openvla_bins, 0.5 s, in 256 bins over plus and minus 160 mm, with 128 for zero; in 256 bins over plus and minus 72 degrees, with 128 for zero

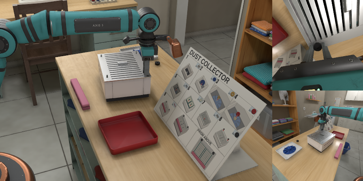R 43 -87 1338, -1 84 54, -8 -54 84, 27. Camera 775, 1 -84 -54

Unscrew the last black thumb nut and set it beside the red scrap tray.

127 128 128 129 90 104 1
